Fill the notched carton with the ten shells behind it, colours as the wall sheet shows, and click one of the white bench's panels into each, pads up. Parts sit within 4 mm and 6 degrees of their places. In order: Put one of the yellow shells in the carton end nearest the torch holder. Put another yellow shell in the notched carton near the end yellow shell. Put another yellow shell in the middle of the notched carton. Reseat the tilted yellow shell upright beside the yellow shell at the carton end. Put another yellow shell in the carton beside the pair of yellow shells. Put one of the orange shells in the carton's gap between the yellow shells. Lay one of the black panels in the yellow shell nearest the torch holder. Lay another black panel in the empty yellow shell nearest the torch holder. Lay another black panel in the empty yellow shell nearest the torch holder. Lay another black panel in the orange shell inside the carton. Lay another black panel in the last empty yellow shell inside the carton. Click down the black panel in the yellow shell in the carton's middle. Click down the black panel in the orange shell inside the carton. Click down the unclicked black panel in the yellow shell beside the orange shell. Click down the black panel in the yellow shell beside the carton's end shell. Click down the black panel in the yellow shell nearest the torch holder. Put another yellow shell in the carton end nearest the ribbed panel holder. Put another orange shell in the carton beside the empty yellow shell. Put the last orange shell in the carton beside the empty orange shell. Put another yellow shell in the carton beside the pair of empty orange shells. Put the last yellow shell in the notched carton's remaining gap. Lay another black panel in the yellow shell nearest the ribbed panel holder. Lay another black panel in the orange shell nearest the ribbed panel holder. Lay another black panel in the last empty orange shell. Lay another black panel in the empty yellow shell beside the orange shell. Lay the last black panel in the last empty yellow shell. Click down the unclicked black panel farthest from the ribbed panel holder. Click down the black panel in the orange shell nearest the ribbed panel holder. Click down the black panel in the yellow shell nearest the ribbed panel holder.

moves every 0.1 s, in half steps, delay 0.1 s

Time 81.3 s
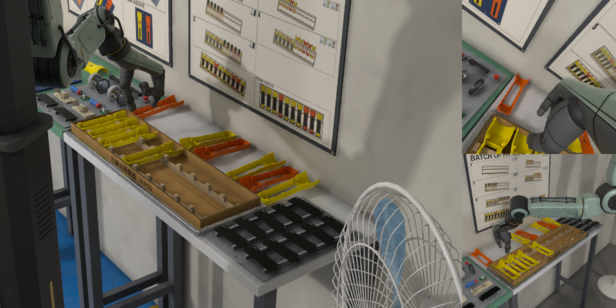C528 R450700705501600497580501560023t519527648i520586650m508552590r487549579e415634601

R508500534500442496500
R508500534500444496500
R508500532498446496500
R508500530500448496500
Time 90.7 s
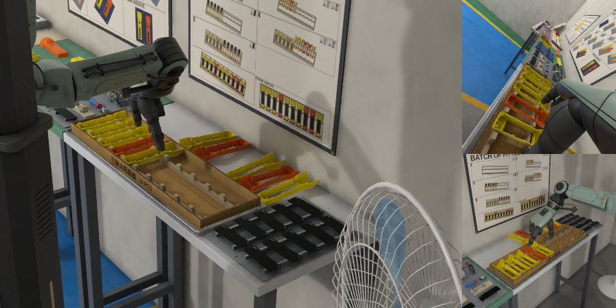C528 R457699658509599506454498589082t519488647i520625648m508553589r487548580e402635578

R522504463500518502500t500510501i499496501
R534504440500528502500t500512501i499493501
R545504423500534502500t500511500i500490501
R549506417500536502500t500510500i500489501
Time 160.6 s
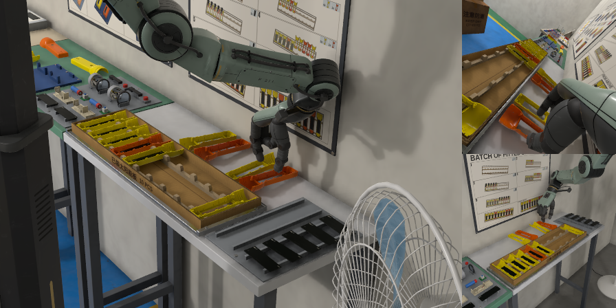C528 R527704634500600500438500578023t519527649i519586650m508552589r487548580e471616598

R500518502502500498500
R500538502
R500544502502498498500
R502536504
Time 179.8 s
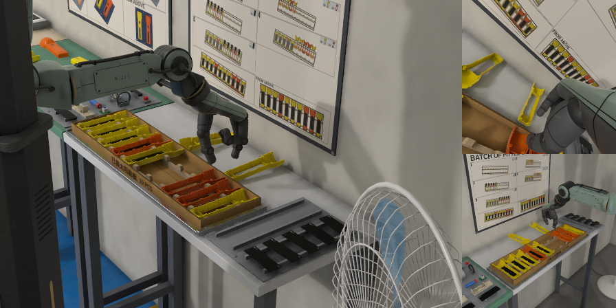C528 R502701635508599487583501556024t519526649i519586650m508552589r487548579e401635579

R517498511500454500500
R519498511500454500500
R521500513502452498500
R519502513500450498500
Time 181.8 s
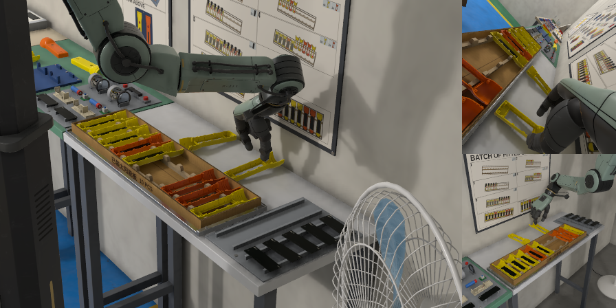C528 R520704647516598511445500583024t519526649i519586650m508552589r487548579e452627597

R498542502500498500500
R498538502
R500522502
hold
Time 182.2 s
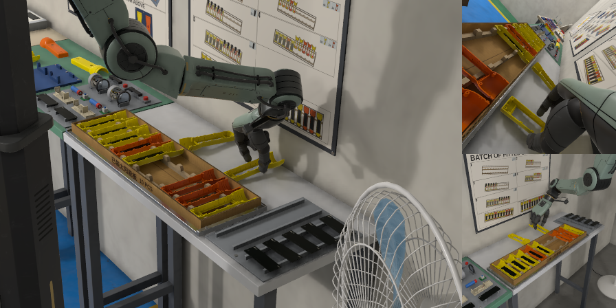C528 R520713648515598511444500583024t519526649i519586650m508552589r487548579e455626598

hold
hold
Rt500502500i500497500
Rt500505500i501494500
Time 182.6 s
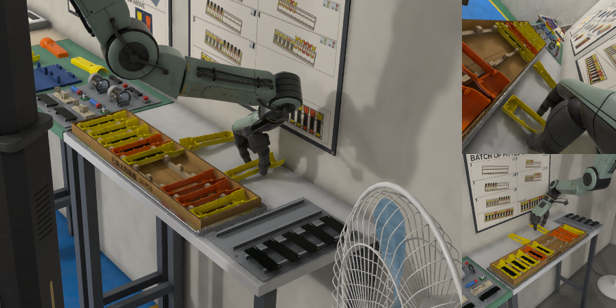C528 R520713648516598511444500583023t519527649i520585650m508552589r487548579e455626598

Rt500505500i501494500
Rt500504500i501494500
Rt500502499i500496499
Rt501507499i501491498m500500498r500501498
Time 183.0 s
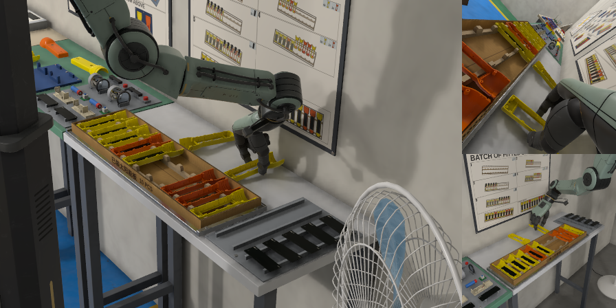C528 R520713648516598511444500583018t519529649i520581651m508553589r487548579e455626598

Rt501512497i502488496m500500496r500500496
Rt501513497i502488497
R500496500t501514497i502488497m500500496r500500497
R500478500m500500496r500500497
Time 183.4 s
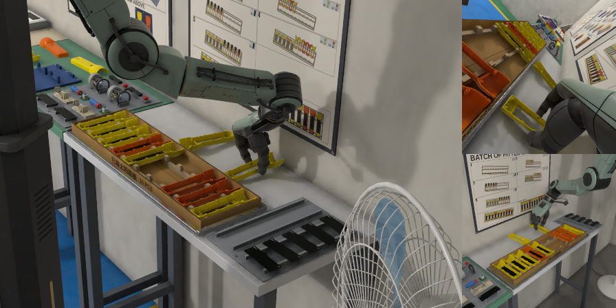C528 R520713648516598511444500583016t520531648i521579650m508553585r487548575e455626598

R496458500m500500496r500500497
R482442495498500502500m500500496r500501497
R463436488i501487497m500500496r500501497
R430458478498498504500
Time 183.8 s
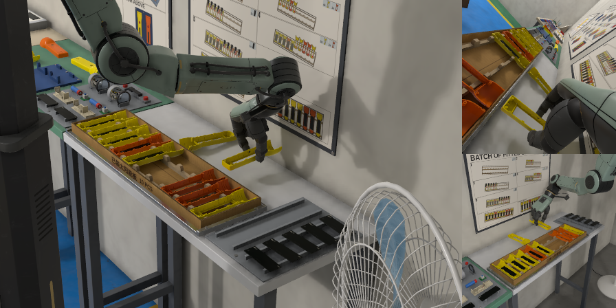C528 R516701647515598510444500583016t519531648i521579650m508553580r487549571e447629595

R400486470496496506500m500500497r500501497
R386500467496496506500
R384502467496496506500i502488497m500501498r500501498
R388504467496496506500
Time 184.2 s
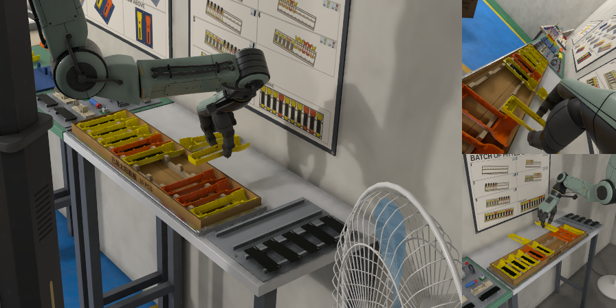C528 R493699640512599508442500581016t519531648i520579650m508553576r487550568e426635590

R400508470496496506500r500501499
R433518480
R463524488498498504500
R486518495
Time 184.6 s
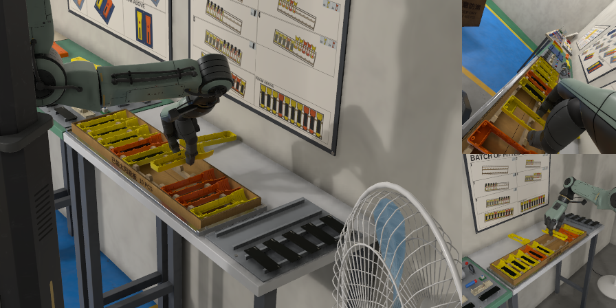C528 R477703635509599506440500580016t519531648i521579650m508554576r487551568e412635586

hold
hold
hold
R498516500500502500500
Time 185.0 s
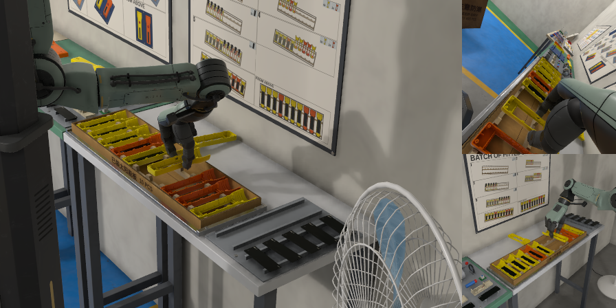C528 R476704635509599506440500580016t519531648i521579650m508554576r487551567e412635586

R498534500498504500500
R500538500
R500528502
R500514500
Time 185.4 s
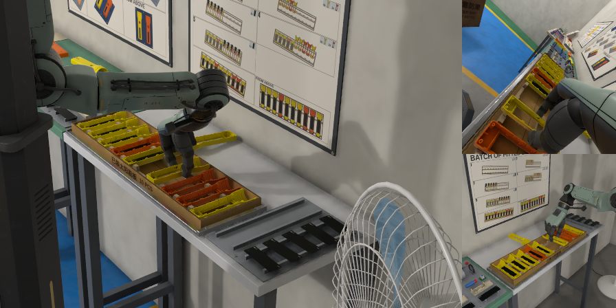C528 R476711635508600505441501581016t519531648i521579650m508554576r487551567e413635586

hold
R500500500
hold
hold
hold
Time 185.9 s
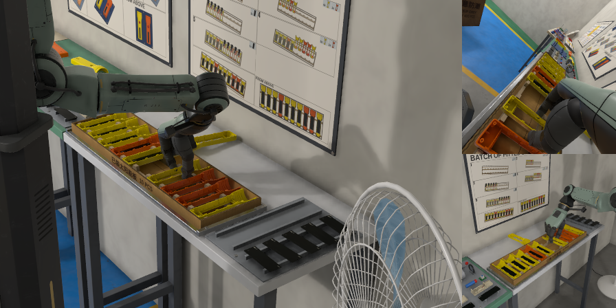C528 R476711635508600505441501581016t519531648i521579650m508554576r487551567e413635586

Rt501506499i501494499
R500502500t501500500i500499500
R500500500t500499500i500501500
hold
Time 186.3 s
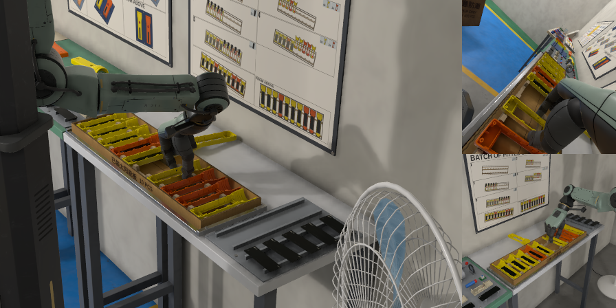C528 R476711635508600505441501581018t520530649i521580650m508554576r487551567e413635586

R500498500t500499500i500501500
hold
R500496500t500496500i500503500
R500492500i500503499
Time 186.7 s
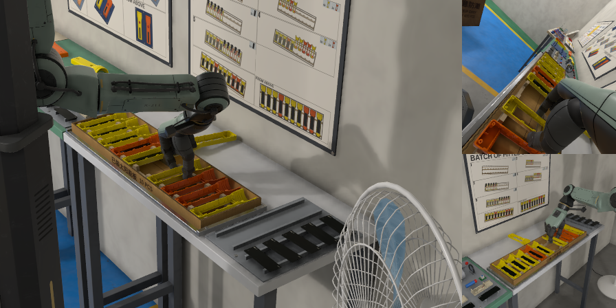C528 R476711635508600505441501581020t520528649i520582650m508554576r487551567e413635586

R500478500
R502462506t500497500
R512456535500500502500t500499500i499501500m500499503r500499503
R522460569498502504500t500501500m500500507r500499506
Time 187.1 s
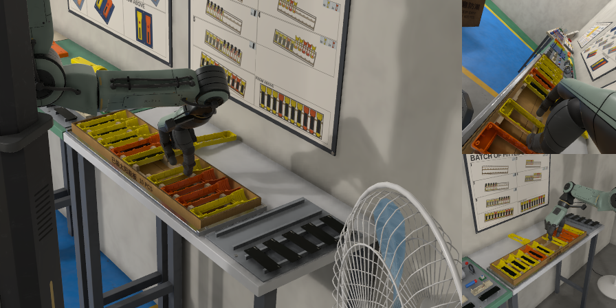C528 R477705637508600505442501581025t519525649i520585649m508554576r487551568e414635586

R532476596496502506500t500502500m500500507r500499506
R535492610496502506500m500500507r500499507
R538496616496502506500m499499506r500499506
R537496614498502506500r500499505
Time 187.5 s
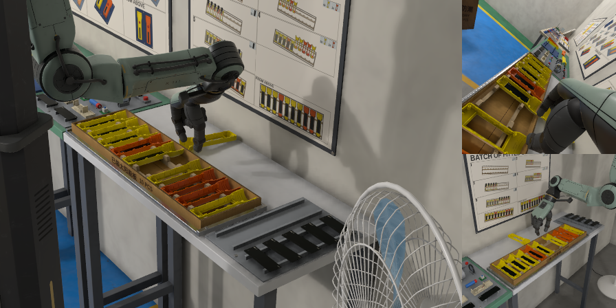C528 R484701658504600502443501582023t520526649i520585650m508553585r487550576e430634596

R535498606500502506500m500500503
R530504594500502504500m500500502
R522514567500500502500
R512520535500500502500
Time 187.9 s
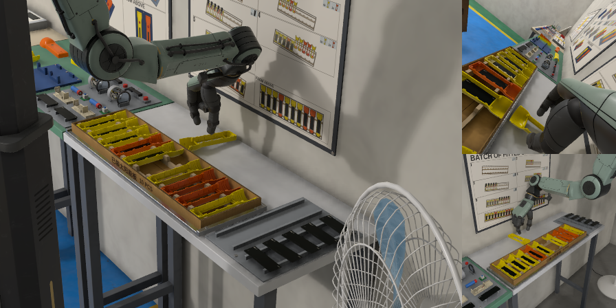C528 R490701679500600500443501582023t520527649i520586650m508552589r487549579e444628609

R505514512
R500504502
hold
hold
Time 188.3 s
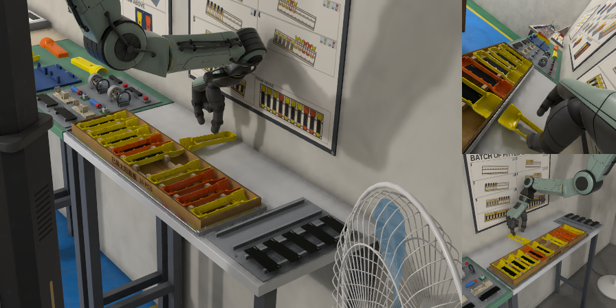C528 R491703682499600500443500582023t520527649i520586650m508552589r487549579e446627610

R500522500
R500540500
R500544500502500498500
R500538500
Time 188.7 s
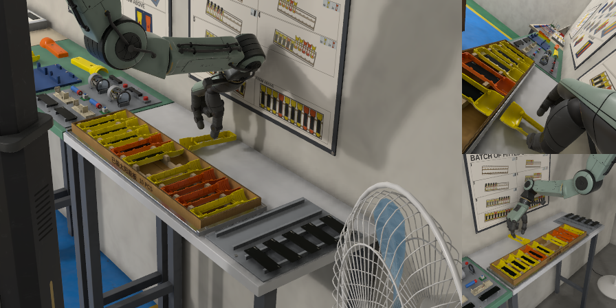C528 R491709682500600500443500582023t520527649i520586650m508552589r487549579e447626611

R500524498
hold
hold
R498500500
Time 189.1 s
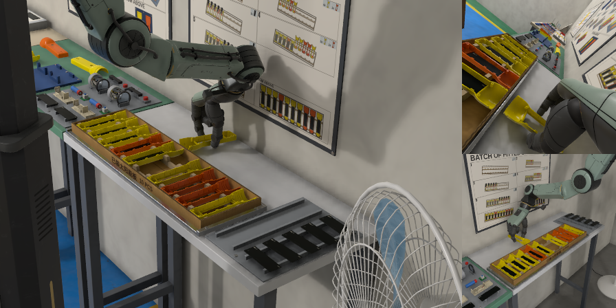C528 R491713682500600501443500582023t520527649i520586650m508552589r487549579e448625612

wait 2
Rt500503500i500498500
Rt500505500i500496500
hold
Rt500504500i501496500
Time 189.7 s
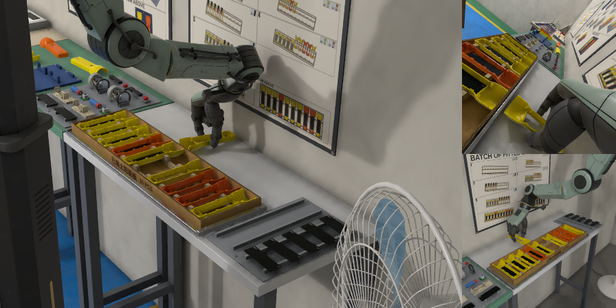C528 R491713682501600501443500582018t520530649i520583650m508552589r487549579e448626612

Rt500501500i500499500
Rt500506499i501494499m500500499r500500498
Rt501510498i501490498m500500496r500500496
Rt501512497i502488497
R500488500t501512497i502487497m500500496r500500497
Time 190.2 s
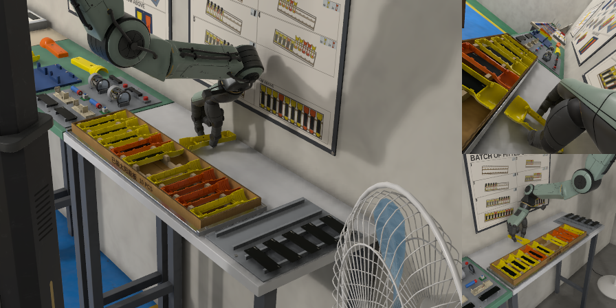C528 R491713682501600501443500582016t520532648i520582650m508552586r487549576e448626612

R500468500t501512497m500500496r500500497
R500448498500506500500m500500496r500500497
R495436492500516500500m500500496r500500497
R489444485500534500500m500500496r500501497
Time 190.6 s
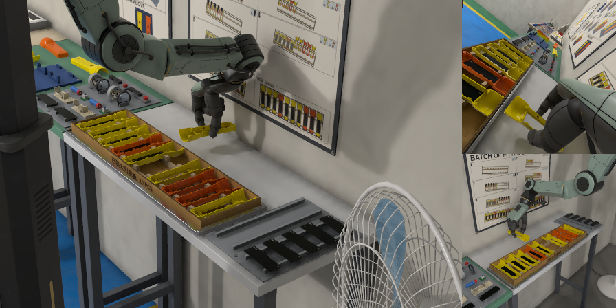C528 R491703682501600501448500585014t520533648i521581650m508552581r487549572e443628608

R482472477500556500500
R480494471500572500500m500501497r500501497
R480502469500574498500
R480502471500570498500
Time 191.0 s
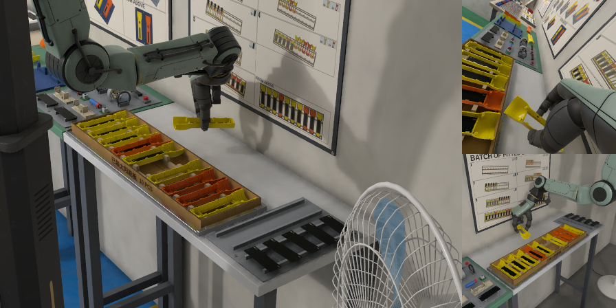C528 R487699676501600500494500600015t520533648i521581650m508553577r487550569e425634595

R482502475500564498500m500501499r500501498
R484502477500560496500
R487500479500554496500
R487500481500550498500
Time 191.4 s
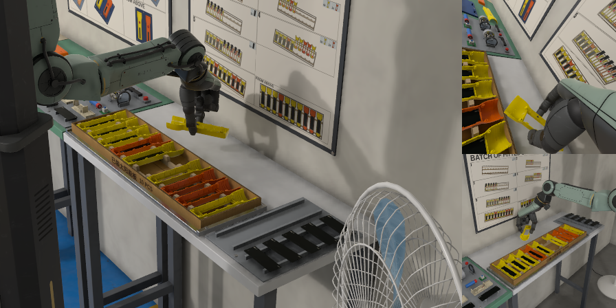C528 R484699670502600499539500592015t520533648i521581650m508554576r487551567e411635585

R487502481500548498500
R487502481500546498500
R487502483500546498500
R487502483498546498500
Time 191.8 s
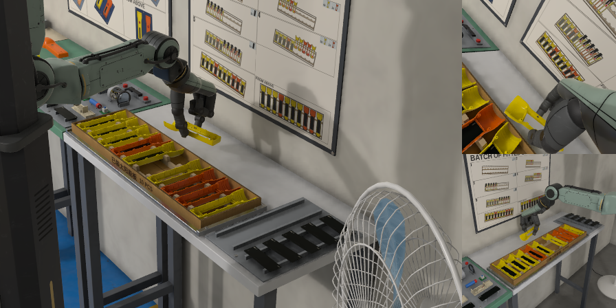C528 R481700666502600498569500573015t520533648i521581650m508554576r487551567e406635578

R489502483498544498500
R489500483500546498500
R487500481500550500500
R487500479498550500500
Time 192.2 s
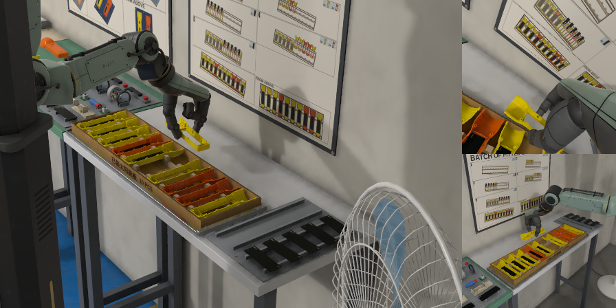C528 R478700662502600497590500544015t520533648i521581650m508554576r487551567e405635575

R487500479498554500500
R484502477498560500500
R484502475496564500500
R482502473496570500500
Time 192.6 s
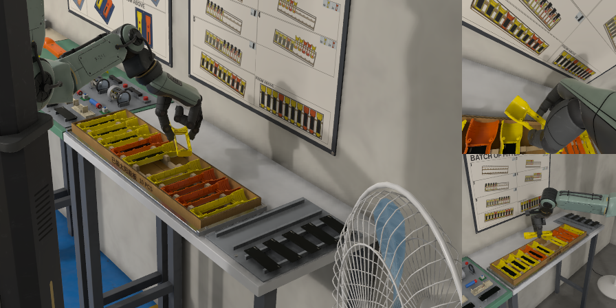C528 R475700657501600495600499501015t520533648i521581650m508554576r487551567e409635577

R480502471496576502500
R480502469496578502500
R480502469496578502500
R480504471496574504500
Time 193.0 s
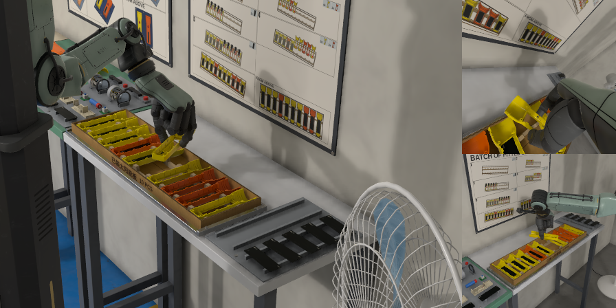C528 R471700650498600495584499446015t520533648i521581650m508554576r487551567e413635586

R484508475496564504500
R489518485498544504500
R493524490498524504500t502511498i501489498r500501500
hold
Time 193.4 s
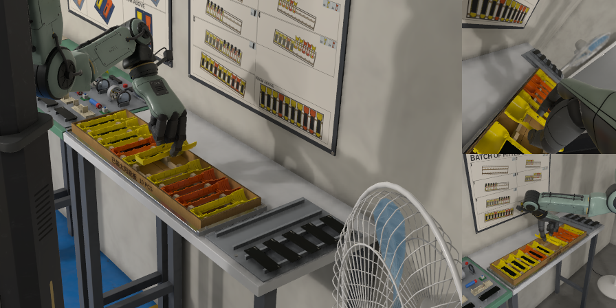C528 R468703646495600496560500420015t520533648i521581650m508554576r487551567e415635592

R498504500
hold
R500500500
R500504500
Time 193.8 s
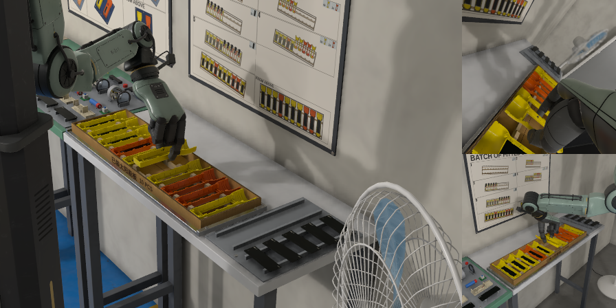C528 R468704646494600495560500420015t521533649i520581650m508554576r487552567e416635592

R500518500498498500500
R500532500498496500500
R500534500
R500526502
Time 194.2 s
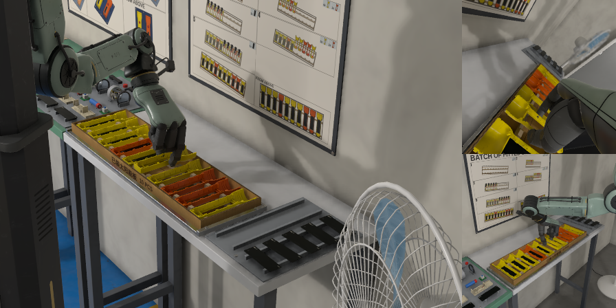C528 R468710646494600494561499421015t521533649i520581650m508554576r487552567e416635593

R500514500
hold
hold
hold
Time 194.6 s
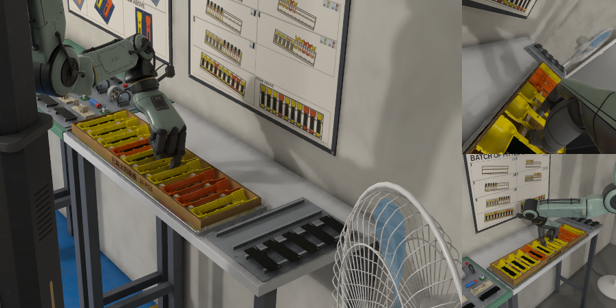C528 R468711646494600494561499421015t521533649i520581650m508554576r487552567e416635594

R500502500t500508498i501492498
Rt500502500i500498500
Rt500499500i500501500
R500500500
Rt500499500i500501500
R500498500
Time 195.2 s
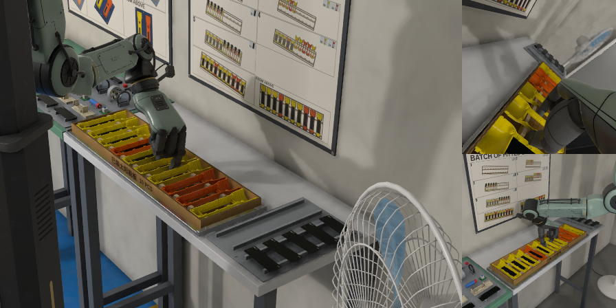C528 R468711646494600494561499421018t521531649i520583650m508554576r487552567e416635594

R500496500t501497500i500503500
R500492500t501496500i500504500
R500474500500498500500
R504456496500496500500t500497500
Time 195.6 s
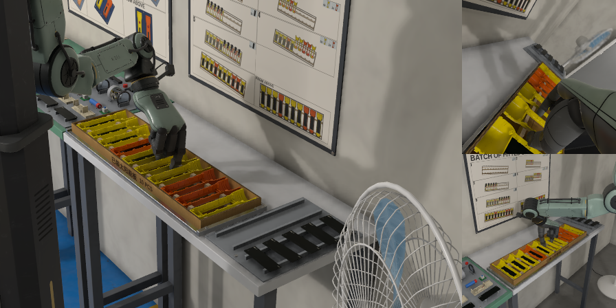C528 R468709646494600494562499421023t521528649i520586650m508554576r487552567e416635593

R516452473500488500500t499499500i500499500m500499505r500498504
R527458450500478500500m500500507r500497507
R527472448500476498500t499500500m500500507r500497509
R521488461500482498500t499500500m500500507r500499507
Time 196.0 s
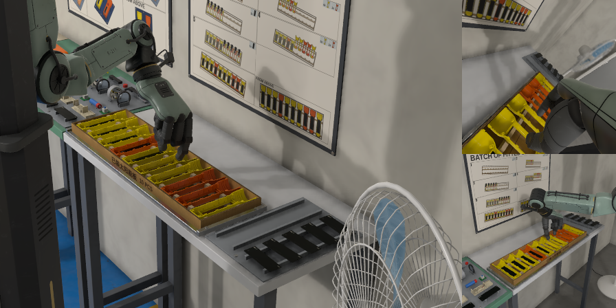C528 R473700638495600494572499430024t521527649i520586650m508553582r487549574e411635583

R513496479m500500503r500500505
R504500496498498498500m500500503r500500503
Rm500500503
Rm500499504
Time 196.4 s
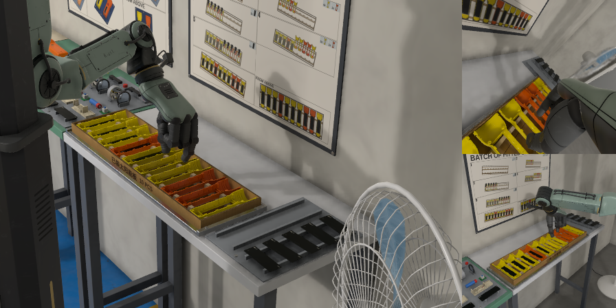C528 R474699635496600493574498433024t520527649i520586650m508553587r487549579e410635581

Rm500500502
Rt499496501i499506501
Rt499484502i499519502
Rt499471501i499529500
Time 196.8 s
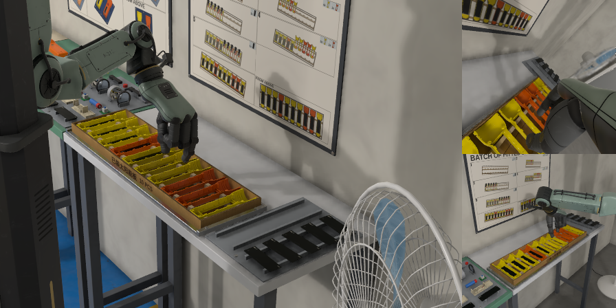C528 R474699635496600493574498433033t519521650i519594652m508553589r487549579e410635581

Rt500467498i500528498
Rt501476496i501520496m500500501r500500501
Rt501488497
hold
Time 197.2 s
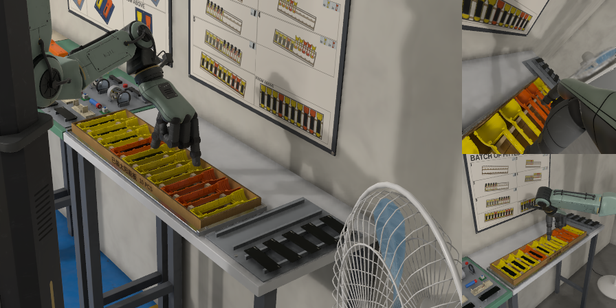C528 R474699635496600493574498433079t520488648i520621650m508553590r487549580e410635581

hold
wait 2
R513502481500498500500t500507502i499500500
R529504458t500511501i500496500
R546506435500496498500t500513501i500493500
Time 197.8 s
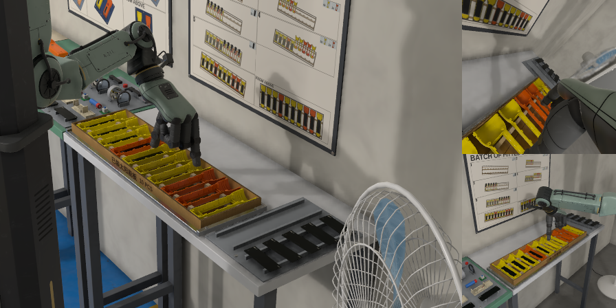C528 R476700632496600493575498434077t520490648i519619650m508553590r487549580e409635579

R559506418500494496500t499512500i500491500
R561506414500490496500t500510500i500491500
R557506418500486494500t500510500i500490500
R551506421500484494500t500509496i500490496
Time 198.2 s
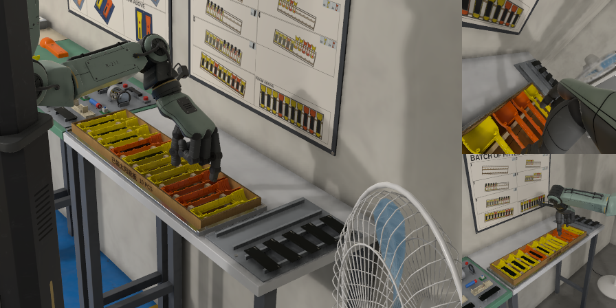C528 R488701615497600493579498438056t520505649i520607650m508553590r487549580e401634575

R545506425500482494500t500511489i500491491
R544504431500480494500t501510484i501491486
R542504433498478494500i502492484
R536504440498476496500t502506490i502491489
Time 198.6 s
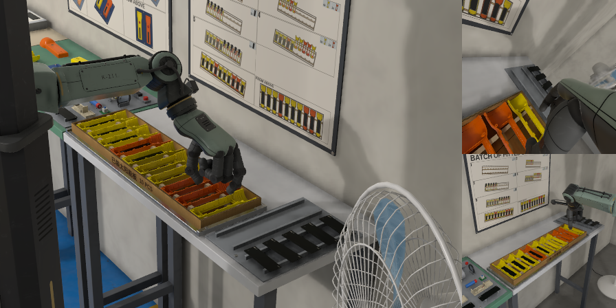C528 R499702599500600493587497450034t521520636i520593638m508553590r487549580e393633577

R532506444500474496500t502507495i502491495
R530504444500472496500t501510497i501492499
R529504446500472496500t500508499
R523502452500474496500t499497500i500499499m500500499r500500499
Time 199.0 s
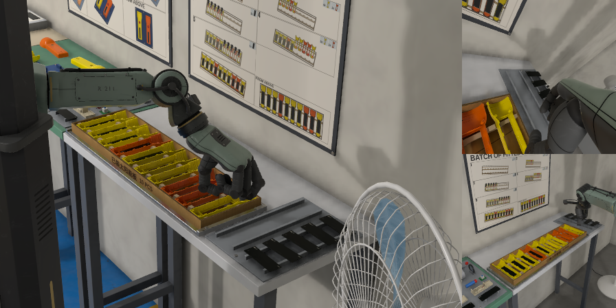C528 R506703587502600494595496469020t522529629i523582630m508553590r487549580e390633583

R519502459500474496500t500500499i501495499m500500497r500500497
R518502463500474496500t500499500i500499501m500499500r500499500
R518502465500476498500t500504500i500500501m500500501r500500501
R518502463500476498500t500501500i500501500
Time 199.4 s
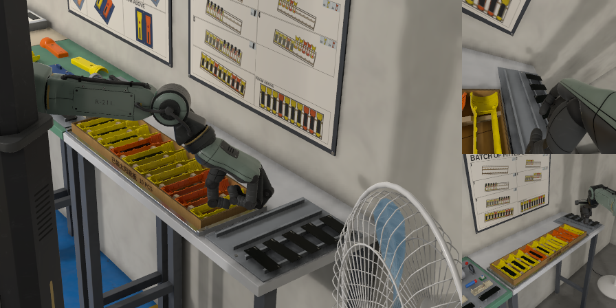C528 R510704578505600495599494488017t522529629i523579630m508552589r487548579e393633588

R518502463500474498500t501503499i501497499m500500498r500501498
R518502463500472498500t500502500i500501500m499500500r499500500
R518502461500470498500m500500501r500500501
R518502461500468500500m500500501
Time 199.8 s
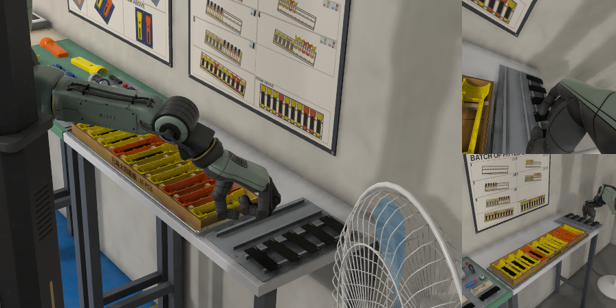C528 R514705570508600497599493509015t522532628i524579630m508552589r486549579e401635590

R518502461500468500500
R518504461500468500500
R521506453500464500500
R526508442500456500500
